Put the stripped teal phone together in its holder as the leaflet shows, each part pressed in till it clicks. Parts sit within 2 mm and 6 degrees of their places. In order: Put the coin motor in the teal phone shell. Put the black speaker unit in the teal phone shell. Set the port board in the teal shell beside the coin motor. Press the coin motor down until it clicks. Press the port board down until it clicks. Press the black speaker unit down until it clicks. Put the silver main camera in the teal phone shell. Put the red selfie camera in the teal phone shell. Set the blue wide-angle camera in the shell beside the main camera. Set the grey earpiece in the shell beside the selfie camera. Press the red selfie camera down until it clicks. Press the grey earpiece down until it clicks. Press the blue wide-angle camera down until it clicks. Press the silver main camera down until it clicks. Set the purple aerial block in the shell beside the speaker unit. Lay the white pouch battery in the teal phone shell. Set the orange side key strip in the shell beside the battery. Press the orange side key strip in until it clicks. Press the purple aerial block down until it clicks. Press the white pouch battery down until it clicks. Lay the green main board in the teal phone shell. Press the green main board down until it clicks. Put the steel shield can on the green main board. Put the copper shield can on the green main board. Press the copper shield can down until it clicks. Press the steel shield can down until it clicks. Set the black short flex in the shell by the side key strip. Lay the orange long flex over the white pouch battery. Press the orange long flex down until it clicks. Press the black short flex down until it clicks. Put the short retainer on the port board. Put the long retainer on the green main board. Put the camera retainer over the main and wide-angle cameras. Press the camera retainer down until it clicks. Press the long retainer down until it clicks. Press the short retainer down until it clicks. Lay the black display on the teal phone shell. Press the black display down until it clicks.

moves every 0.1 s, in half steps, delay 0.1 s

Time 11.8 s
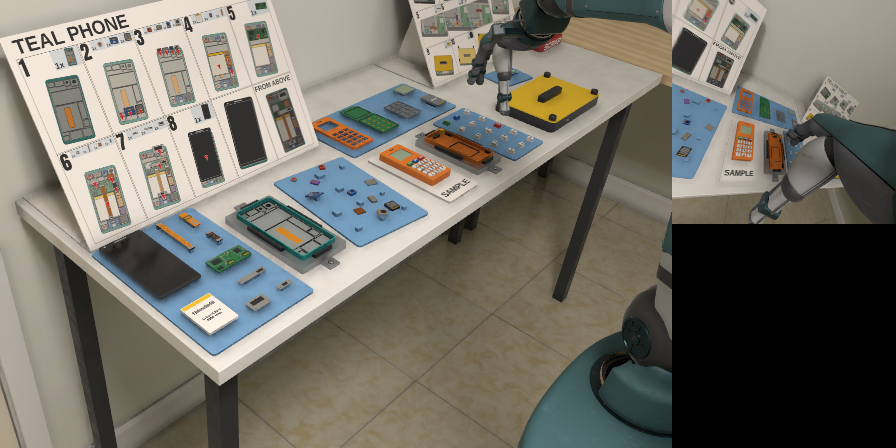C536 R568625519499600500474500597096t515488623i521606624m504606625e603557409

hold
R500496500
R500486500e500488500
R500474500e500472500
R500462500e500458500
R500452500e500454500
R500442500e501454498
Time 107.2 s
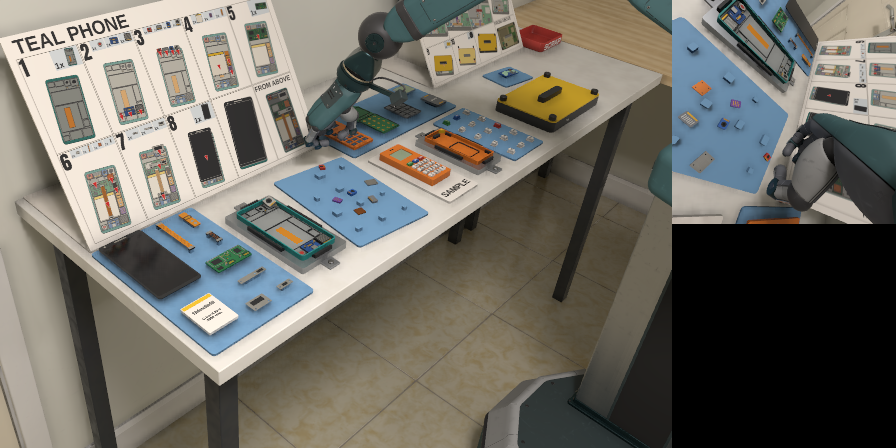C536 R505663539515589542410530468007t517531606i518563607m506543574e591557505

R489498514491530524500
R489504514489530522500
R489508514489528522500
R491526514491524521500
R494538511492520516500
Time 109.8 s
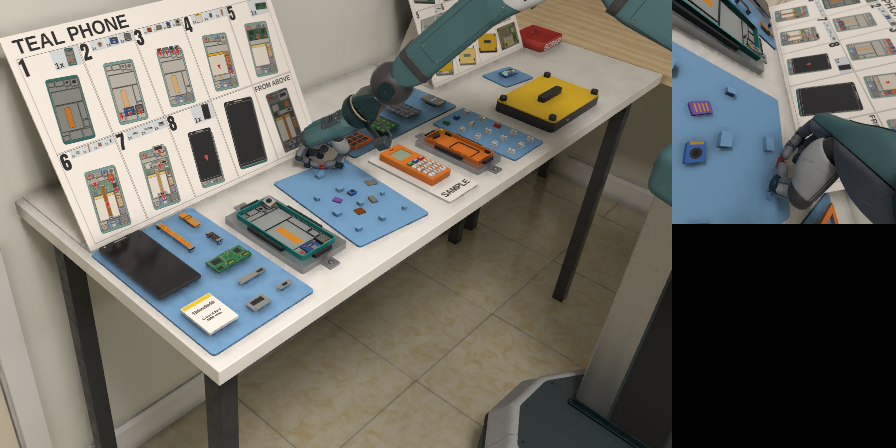C536 R500679542501596527400500503000t517535606i519557608m506543574e588566509

Rt501502498i500498498m500500498
Rm500500497
R501500498t500503499m500500497
R501498498i500497499m500500497
R500494500m500500497
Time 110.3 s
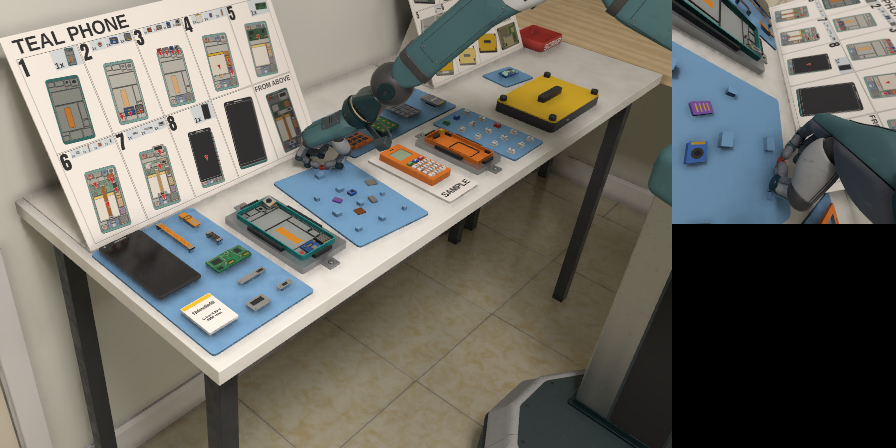C536 R500680542501596527400500503000t518535605i519557607m507543571e588566509

R500486500t500503499m500500497
R500480500
R501472498t500502500m500500497
R502460501m500501498
R502448501m500501500
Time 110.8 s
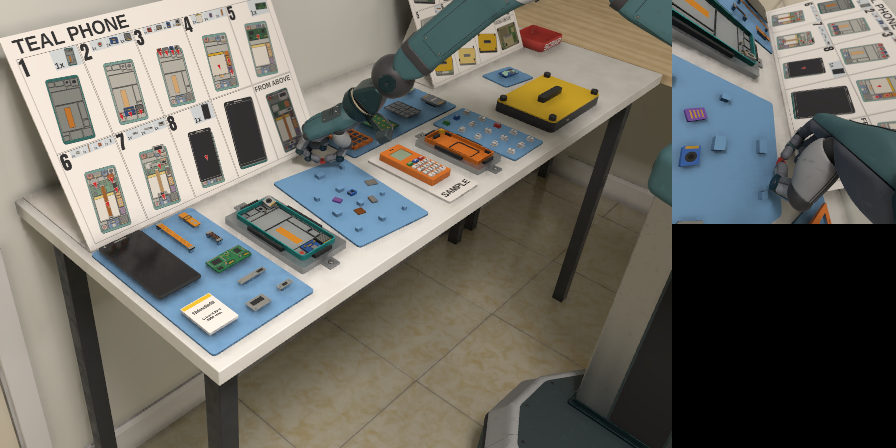C536 R500675542501596527400500502000t517534606i519556608m507543567e589564508

R500440500i500498499
R500448500
R500472500
hold
hold
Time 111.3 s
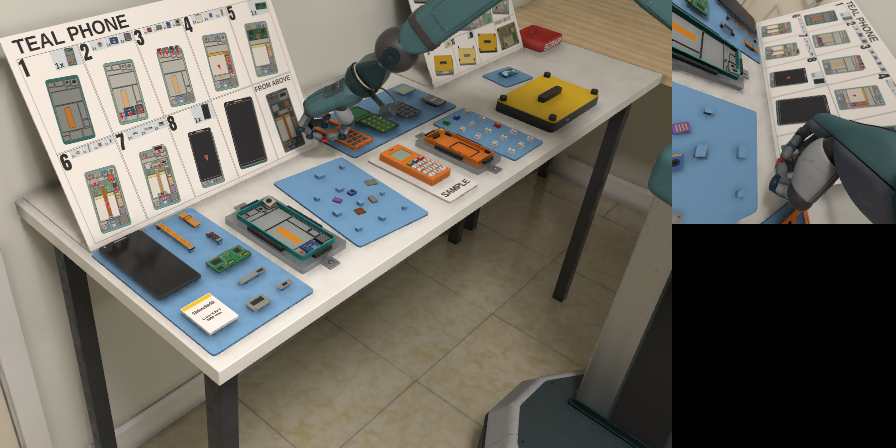C536 R501664542501596527400500502001t517534607i519556608m507544567e593556507

R510490498
R521478494
R534462487
R545452483
R555440478
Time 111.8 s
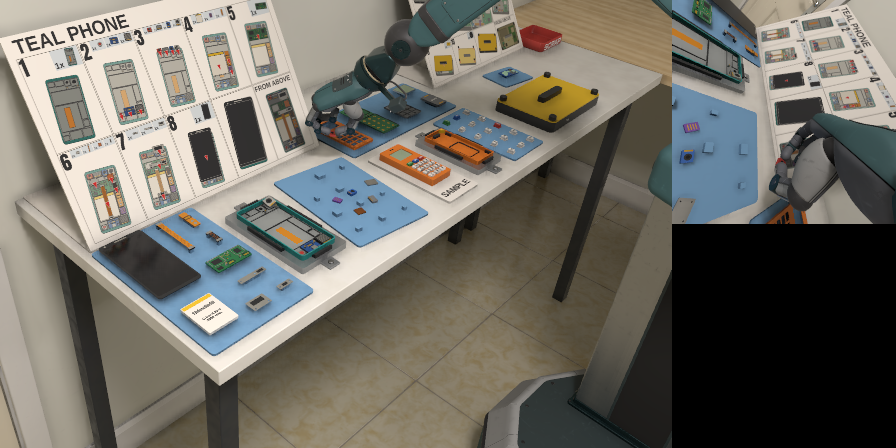C536 R505659540500596527400500502001t517534607i519556608m507544567e596552505

R560436477
R556440479t500503498i500497499m500500501
R547450484
R529470490t500504498m500500499
hold
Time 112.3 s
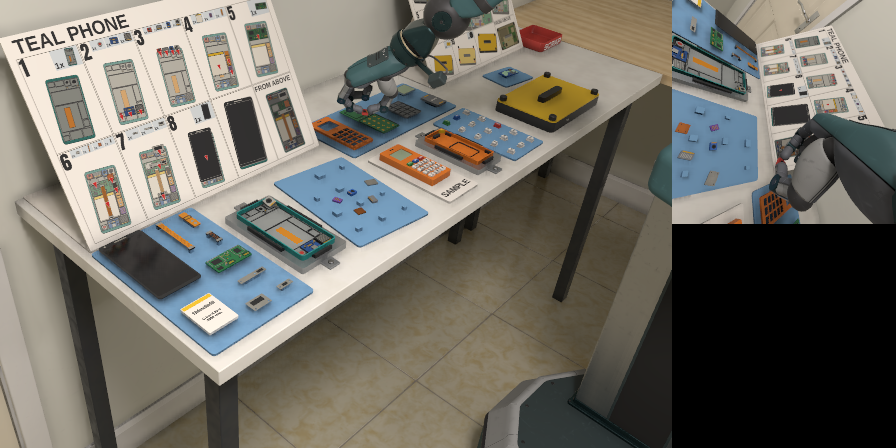C536 R519645535500596527400499502001t517534606i518556608m507544568e609537500

Rt500503499m500500499
Rm500500501
hold
B504500499
R498500499 B510500497
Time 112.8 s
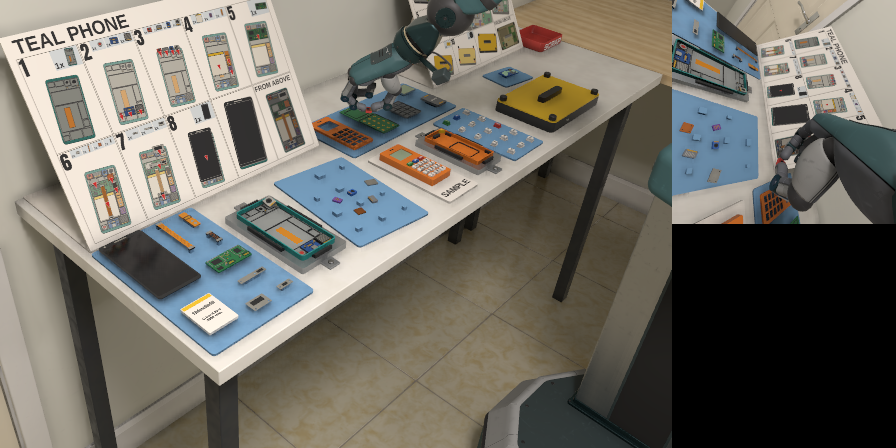C536 R519644535501596527400500503001t517534606i518556608m507544567e611535500

B519500495
B527500493
B535500491
B541499489
B548499487
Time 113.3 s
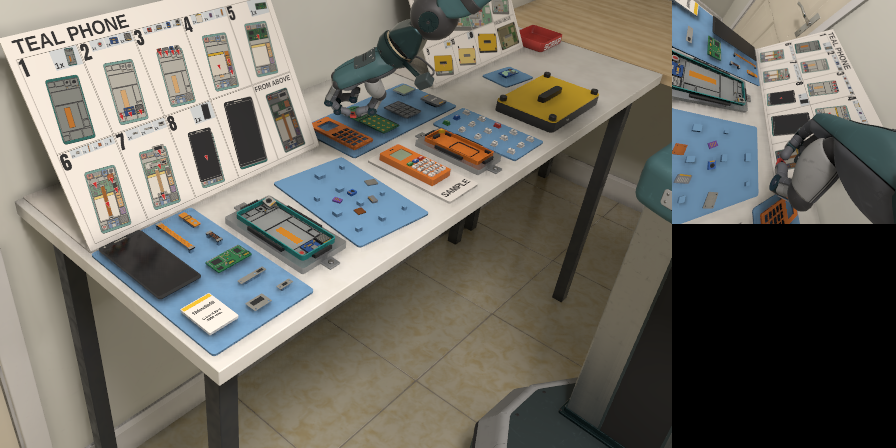C536 R511644528501596527400500504001t517534606i518556608m507544567e603535493

B554499488
B560499488
B565499487
B569499486
B572499485
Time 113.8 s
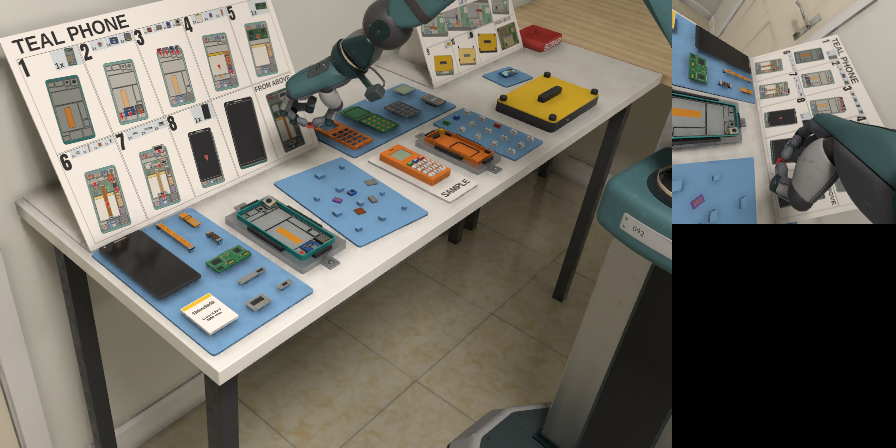C536 R491644515502596527400500509001t517534606i518556608m507544567e583535477

B574499484
B576499484
B577499484
B576499484
B575499484
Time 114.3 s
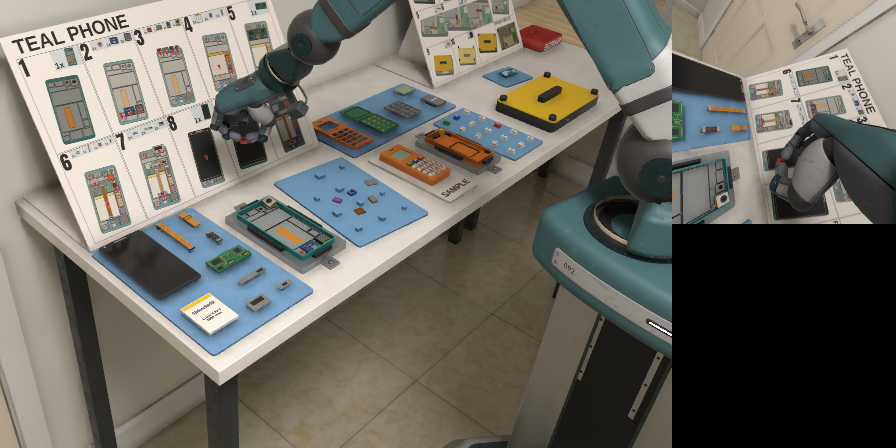C536 R465644499504596526401500514001t517534606i518556608m507544567e555535456

B573499485
B571499485
B567499486
B562499487
B557499488
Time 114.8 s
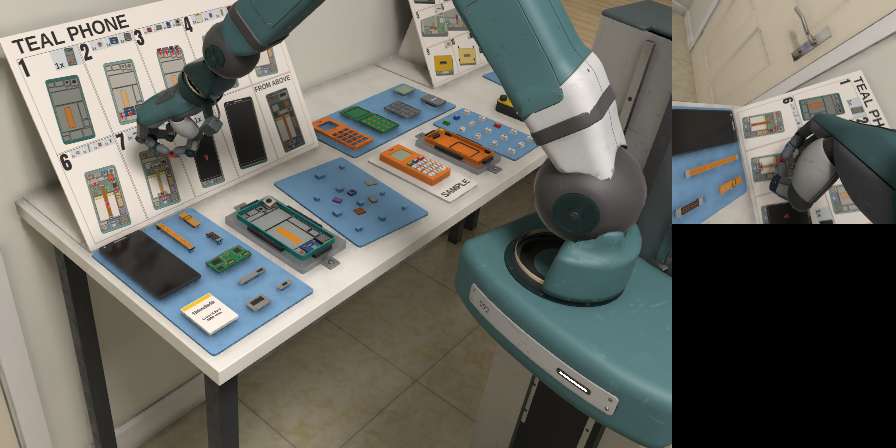C536 R440644485505596526402500520001t517534606i518556608m507544567e526535437

B551499490
B545499491
B538499493
B530499495
B522500497
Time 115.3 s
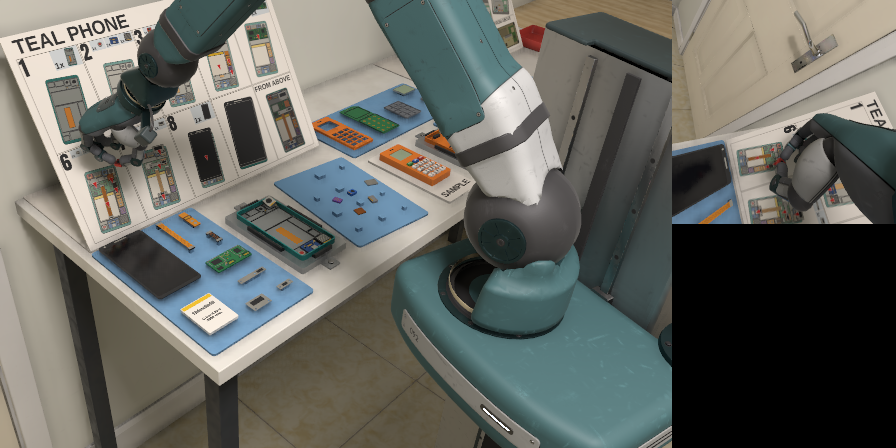C536 R423644477506596526403500523001t517534606i518556608m507544567e506535425

B514500498
hold
hold
hold
R513506506499504502500 B500500500
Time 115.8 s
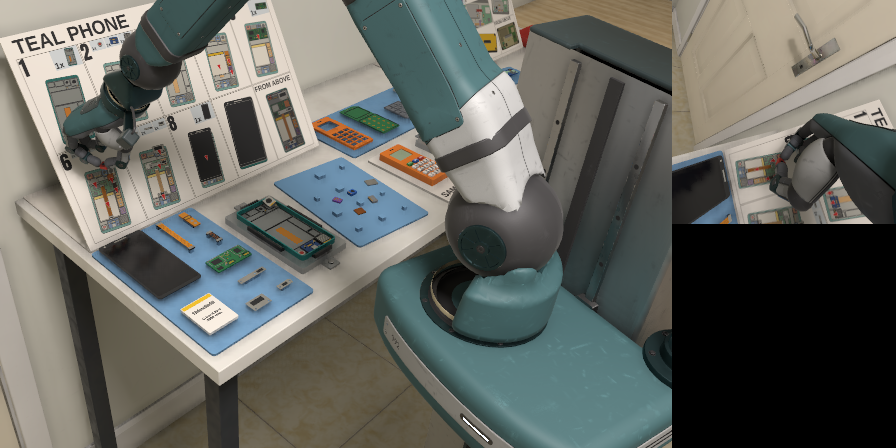C536 R419644475506596526403500524001t517534606i518556608m507544567e501535421

R528516510497508500500
R550526521496514502500
R565532528495518503500
R580538532493524502500
R586542534493526502500
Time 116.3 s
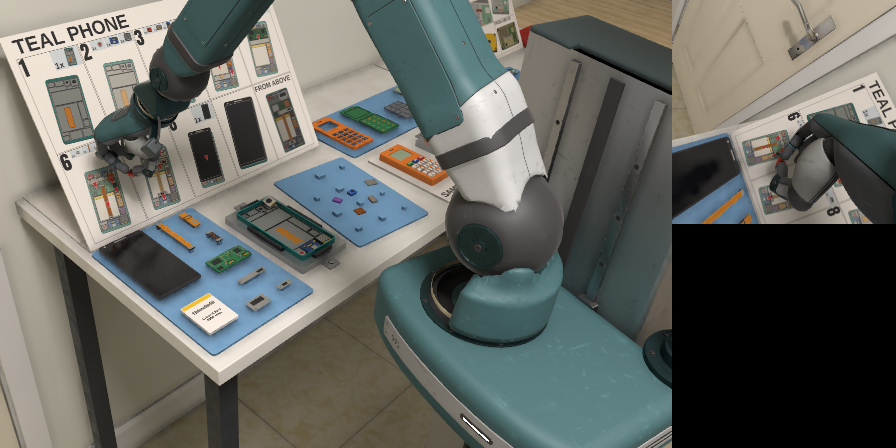C536 R430650479507597522406499534001t517534606i518556608m507544568e503535424

R589544537493526502500
R589546540493528502500
R590546538492530504500
R590544538495530503500
R588542538495528503500
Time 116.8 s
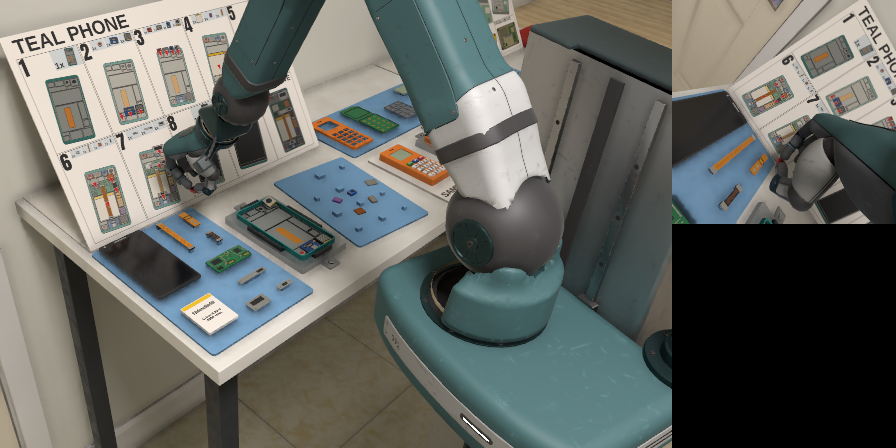C536 R452661488509599513418500557001t517534606i518556608m507544568e507536431

R580540535495526503500
R564536526496520502500
R546530520499514502500
R527526512
R512522507500504500500
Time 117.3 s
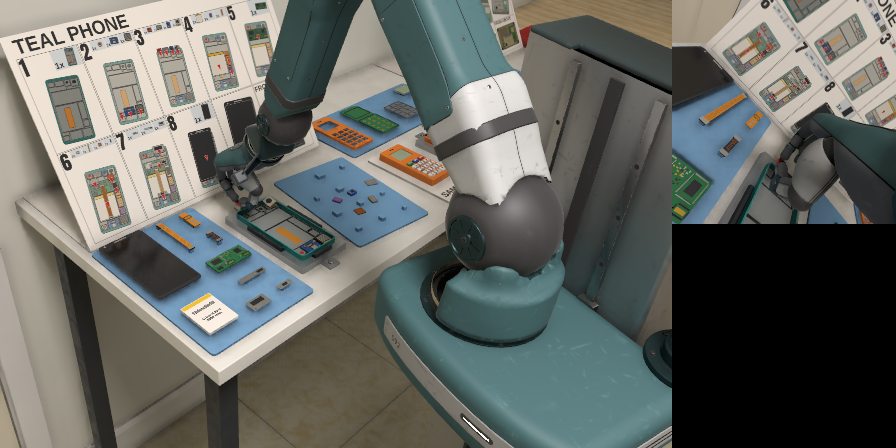C536 R468670494508599508429500571001t517534606i518556608m507544568e511539439

hold
R502504501
hold
hold
R498504499
R498508499501498498500
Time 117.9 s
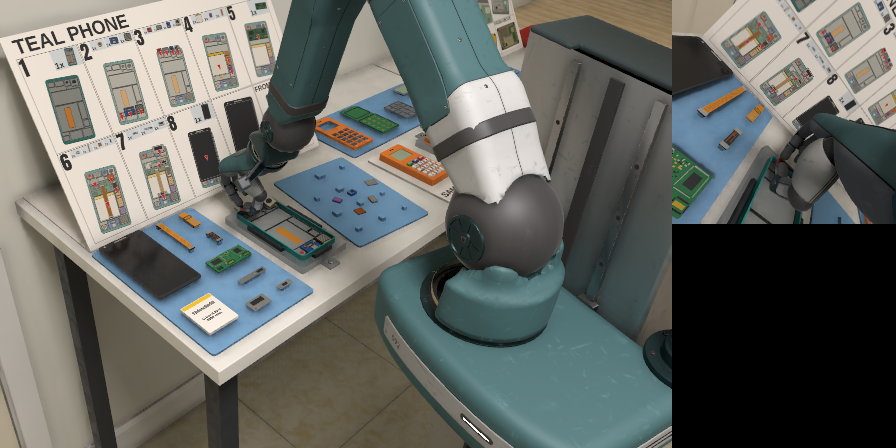C536 R469673494508599508430500571001t517534606i518556608m507544568e510541441

R498510499
R498510499
R498508499
hold
R500502500
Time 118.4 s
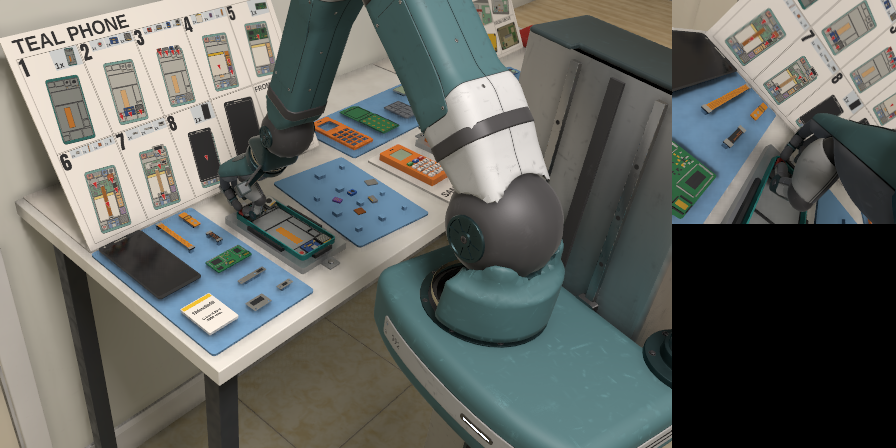C536 R468675494509599509429500570001t517534606i518556608m507544568e509543442

Rt500502499i500498499
Rt500501500i500499500
Rt500499500i500501500
Rt500496500i500503500
Rt500496500i499504500
Rt500498500i499505500m500500502
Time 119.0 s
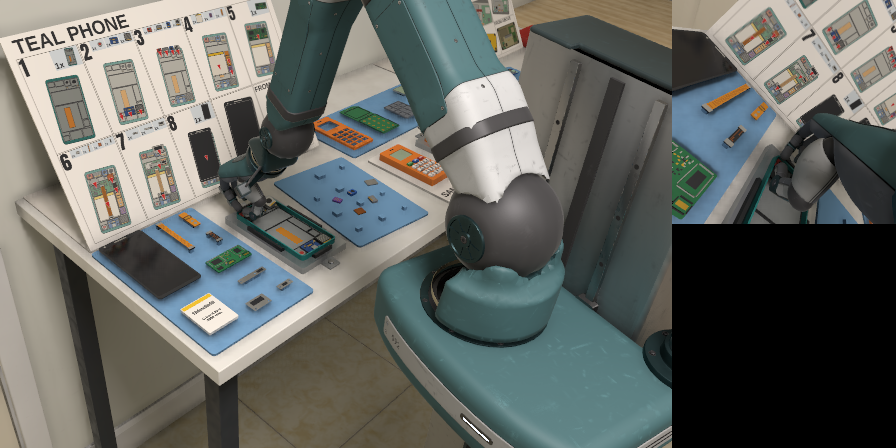C536 R468675494509599509429500570002t517533606i519557608m507544568e509543442

hold
Rm500500502
Rt501501500m500500502
R500492500
R500484500m499500502
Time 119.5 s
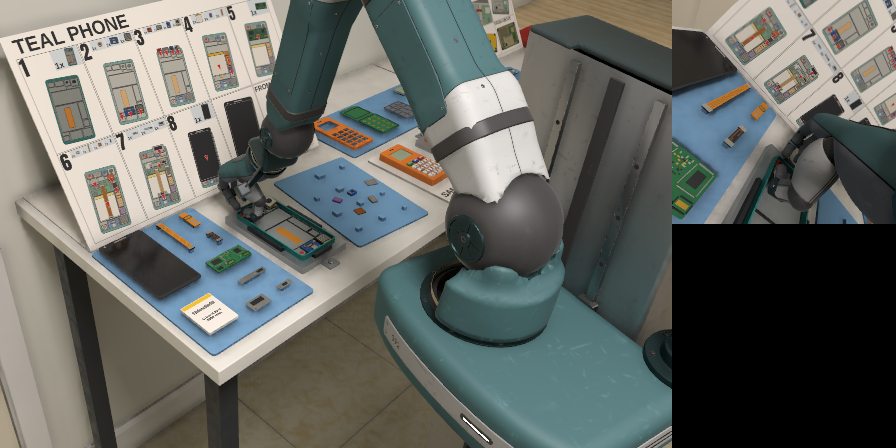C536 R468675494509599508429500570006t517532607i518562608m507544570e509543442

R503472497m499500502
R507464495m500500502
R509456492m500500502
R510458490m500500502
R508472494
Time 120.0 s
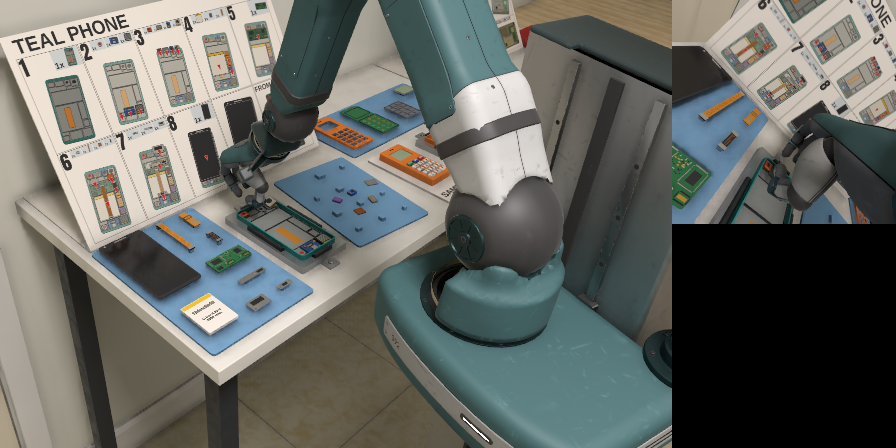C536 R470667493509599509429500571006t518532607i518562608m506544573e512537437

hold
hold
hold
Rt504501501i500503501m500500501
R500498500t524513502i498519509m499502517
